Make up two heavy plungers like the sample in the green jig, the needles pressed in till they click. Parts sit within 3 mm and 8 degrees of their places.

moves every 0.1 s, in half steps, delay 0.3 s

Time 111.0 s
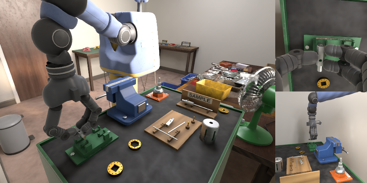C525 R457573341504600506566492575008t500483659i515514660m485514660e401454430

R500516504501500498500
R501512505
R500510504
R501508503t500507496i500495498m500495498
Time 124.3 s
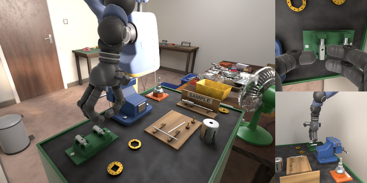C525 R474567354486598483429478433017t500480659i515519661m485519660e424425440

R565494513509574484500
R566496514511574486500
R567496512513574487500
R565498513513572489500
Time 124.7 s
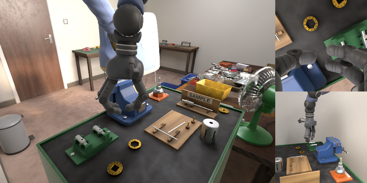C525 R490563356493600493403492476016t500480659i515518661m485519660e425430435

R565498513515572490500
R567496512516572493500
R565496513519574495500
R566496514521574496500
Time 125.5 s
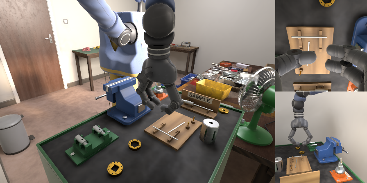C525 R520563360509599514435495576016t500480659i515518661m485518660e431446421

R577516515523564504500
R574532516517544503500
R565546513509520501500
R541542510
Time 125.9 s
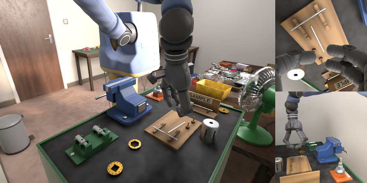C525 R535564363517596524483479596016t500480659i515518661m485518660e436454414

R515532506
R501514503
hold
hold
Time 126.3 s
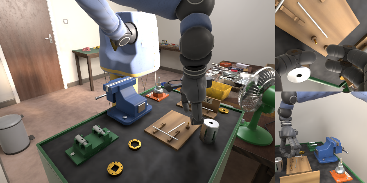C525 R548573365520594528504471596016t500480659i515518661m485518660e445460409

hold
R501506505
R500516507
R500524504
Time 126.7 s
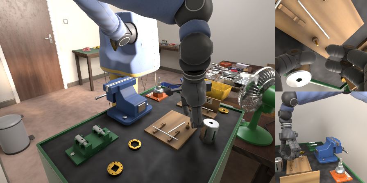C525 R548575365521594528503471596016t500480659i515518661m485518660e444462409

R500528504
R500524504
R498514503t500504500i500495500m500495500
R501504503t500505500
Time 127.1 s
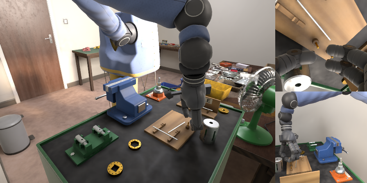C525 R549578365521594528503471596016t500480659i515518661m485518660e445463408

Rt500505500i500494500m500494500
Rt500504500i500494500m500494500
Rt500504500i500494500m500494500
R498496503t500504499i500495499m500495499
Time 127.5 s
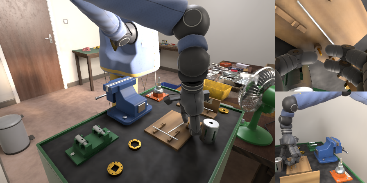C525 R548583365521594528503471596009t500483659i515515661m485515660e445465407

Rt500504499
R500490504t500500499e502510497
R501482503t500501499i500498499m500498499
R499474502500502500500
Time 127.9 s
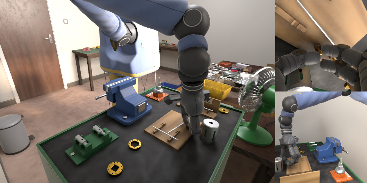C525 R548583365521594528503471596000t500488659i515508660m485508660e445465407

R501470503
R500480504
hold
hold
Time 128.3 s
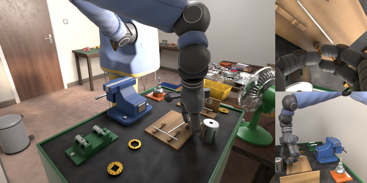C525 R548580365521594528504471596000t500489658i515507660m485506659e444465408

hold
R498484503i500498499
R495468501
R480448498499502502500
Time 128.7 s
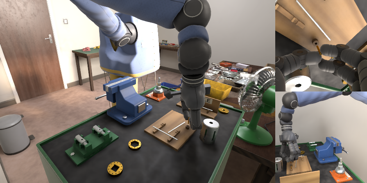C525 R548578365521594528504471596000t500489658i515507660m485506659e444464408

R458436492499508502500
R427440482499520502500
R401456474498530503500t500502499i500498499m500499500
R388478469498534503500e403536515
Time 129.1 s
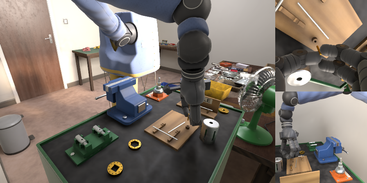C525 R547572364521594527505471596000t500489658i515507660m485506659e442461410

R387490468499536502500i500497499
R385496467499538502500t500502499
R387496468499538502500m500499500
R386498470499536502500t500503499
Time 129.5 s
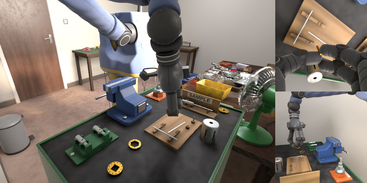C525 R528563359525595521523473593000t500490658i515507660m485505659e423463414

R392498471499534502500m500499499
R415498478501528503500
R441498486501520503500i500497498m500498499e468548507
R454496487499516502500
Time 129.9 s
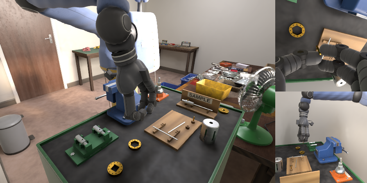C525 R503563351530594513548473583000t500490658i515506660m485505659e400477420

R455498490500514500500e476530509
R453496489500514500500e478510513
R452496490500514500500e480504514
R452500490500512500500e480504514
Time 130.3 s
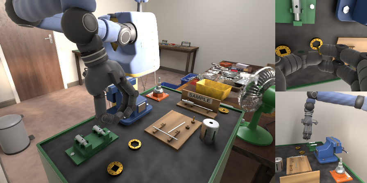C525 R489563347532594508561472574000t500491658i515506660m485504659e390490423

R452502490500512500500e479502516
R453500489500512500500e481494517
R451504489500510500500e482484519
R443518487500506500500e485468521
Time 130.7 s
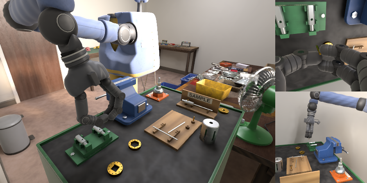C525 R478564344534594505568471567000t500491658i515506660m485504659e384493426

R437530484500504500500e490456522
R455530490e499458513
R479526499e503470506
R496514502e504488500
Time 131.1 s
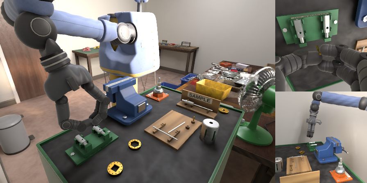C525 R468566341535594504572471562000t500491658i515506660m485504659e379489431

hold
hold
R500496504
hold
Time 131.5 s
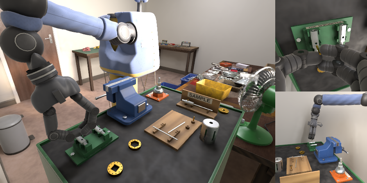C525 R461572339535594504573470562000t500491658i515506660m485504659e379482434

R501498503499500502500e509496493
R502500504e513486494
R502500504501500503500e518480492
R502500504502500504500e522478490
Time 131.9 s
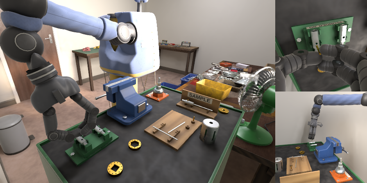C525 R461572339535594503573471562000t500491658i515506660m485504659e379482434

R505500503501500505500
R505502503
R503504502
R501506503500500500500
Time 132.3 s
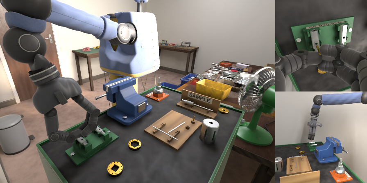C525 R462573339533594504574472561000t500491658i515506660m485504659e382477433

R500506504
R500504504
R500504504
R501502503
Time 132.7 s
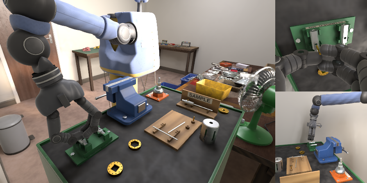C525 R462575338531595504574473561000t500491658i515506660m485504659e383476432

R501500503
hold
hold
hold
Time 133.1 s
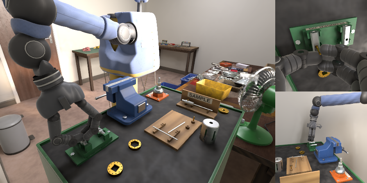C525 R463576338531595504574473561000t500491658i515506660m485504659e383477432

hold
R500500504
R500502504i500498499m500499500
Rt500501500i500499500
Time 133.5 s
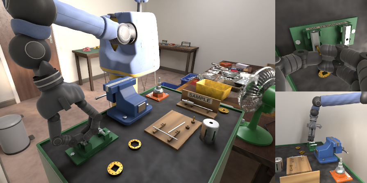C525 R463577338531595504574473561000t500491658i515506659m485504659e383477432

R501498503t500499500i500501500m500501500
Rt500498500i500502500m500502500
Rt500496500i500503500m500504500
Rt500495500i500504500m500505500
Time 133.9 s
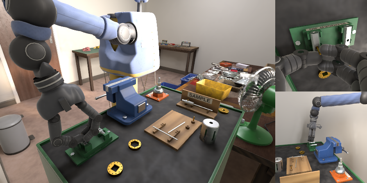C525 R463577339531595504574473561000t500490658i515506660m485504659e383478432

R498496503t500493500i500508500m500510500
Rt500495500i500507500m500509501
Ri500505500
hold
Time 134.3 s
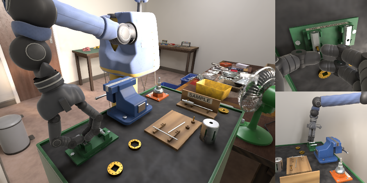C525 R463577338531595504574473561000t500486658i515509660m485508659e383478432

hold
hold
hold
hold
R500486504
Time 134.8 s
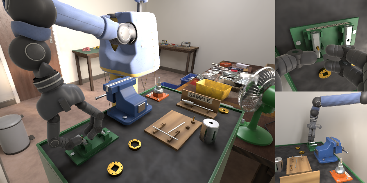C525 R462577338531595504574473561013t500481658i515516660m485517660e383478432

R503472506
R516452509
R532440517
R563444528500494500500
R590458537500488500500
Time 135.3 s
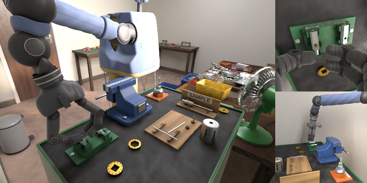C525 R463574339531595504574473561013t500481658i515516660m485517660e383476432

R606476541500484500500
R612488543501480498500
R609496543501480498500
R611496544499480497500
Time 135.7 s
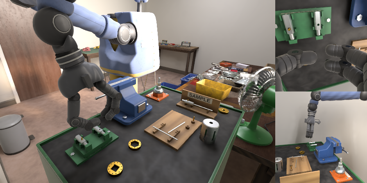C525 R478564344530595506571474566013t500481658i515517660m485517660e388470431

R611496544500480496500
R611496544500478496500
R611496544500480496500
R614496544500480496500
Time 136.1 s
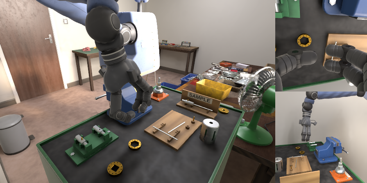C525 R499563352529595510562474574013t500481658i515517660m485517660e400463426

R611496544500480496500
R611498544500480496500
R609504543499482495500
R606516541499486495500
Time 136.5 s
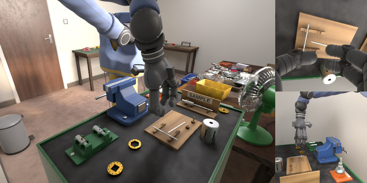C525 R527563362528595515548472583013t500481658i515517660m485517660e416456421

R588532536500492496500
R564544526
R534542513
R510528506
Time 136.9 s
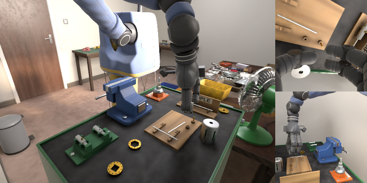C525 R550566370528594518537472589013t500481658i515517660m485517660e433452417

R501512503
hold
hold
R501506503
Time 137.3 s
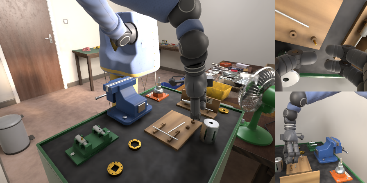C525 R556575373528594519536471589013t500481658i515517660m485517660e440455413

R499518502
R499526502
R499528502
R498522503
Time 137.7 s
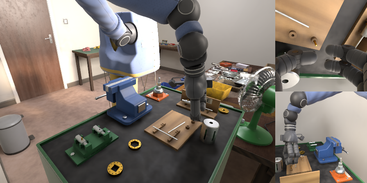C525 R557576373529594519536471589013t500481658i515517660m485517660e440455413

R500514504t500505500i500496500m500496500
R500506504t500506500i500495500m500495500
Ri500495500m500495500
Rt500504500i500495500m500495500
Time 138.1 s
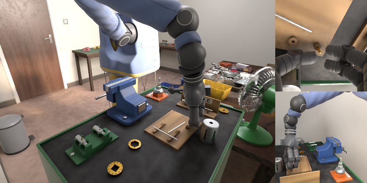C525 R556582373529594519536471589012t500482658i515516660m485517660e441458411

Rt500503500i500495500m500495500
Rt500503500i500496500m500495500
Rt500499500i500499500m500499500
R501490503t500500499i500499499m500500499
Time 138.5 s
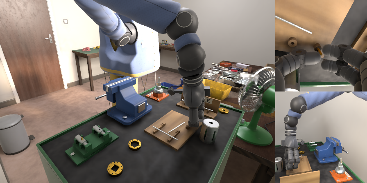C525 R556583373529594519536471589000t500488658i515510660m485510660e441459411

R501482503t500502498i500498498m500499498
R501474503
R498470503t500503499i500498499m500498499
R498478503
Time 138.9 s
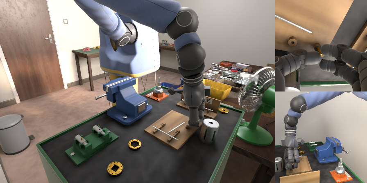C525 R556582373529594519536471589000t500489658i515508660m485508660e441458411

hold
R501498503
Ri500497499
R501494503
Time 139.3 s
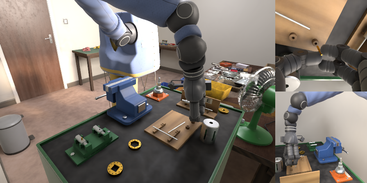C525 R556578373529594519536471589000t500490657i515508659m485506658e440456412

R498484503
R494472503
R481452500
R462438494500504500500e460494513
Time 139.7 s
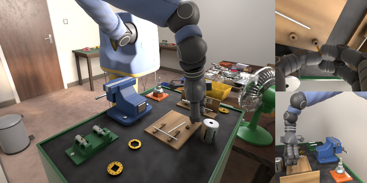C525 R556577373529594519536471589000t500490658i515508660m485506658e440456412

R433440484500512500500
R407456477500518500500
R392474474499520502500
R390488474499520502500
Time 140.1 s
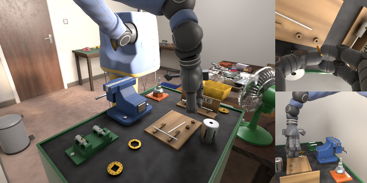C525 R552569372529594518537471588000t500490658i515508660m485506658e435454415

R390496474501522503500
R390498474501522503500
R397496474499520502500
R406496479499518502500
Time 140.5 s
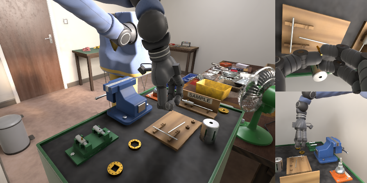C525 R527563365533594513551471581000t500490658i515507660m485506658e414459420

R416498481500518504500
R429498483501516503500e458542512
R436498486501514503500e458556508
R436498486501512503500e466538510
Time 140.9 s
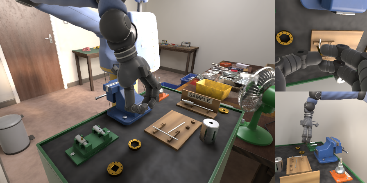C525 R506563360534594508562471573000t500490658i515507660m485506658e395470426

R435500485499510502500e472496523
R431502487499510502500e475466534
R428502488499510502500e481454535
R429514483499508502500e481472528
